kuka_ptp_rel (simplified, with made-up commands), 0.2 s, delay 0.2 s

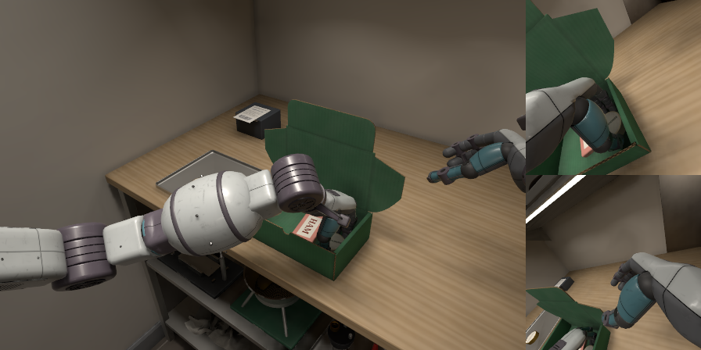R joints 74 51 -47 85 95 -45 37, 860 -238 255, 4 81 -58, 100 -4 1, 62, tips 21 17 153, 30 99 155, 6 99 155. L joints 62 12 -49 92 14 -86 46, 777 -64 33, 0 0 -100, -100 5 0, 50, tips 22 -21 153, 30 -91 154, 5 -93 155. Torso joints 513. Base. Camera 188 -345 660, 64 52 -56, 60 -80 -5

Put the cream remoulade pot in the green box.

R: GRIP(62.0)
L: GRIP(49.7)
L: SET_thumb({thumb_x 0.2, thumb_y 8.2, thumb_z 0.6})
L: SET_index({index_x 0.1, index_y -4.4, index_z 0.5})
L: SET_middle({middle_x -0.2, middle_y -3.3, middle_z 0.5})
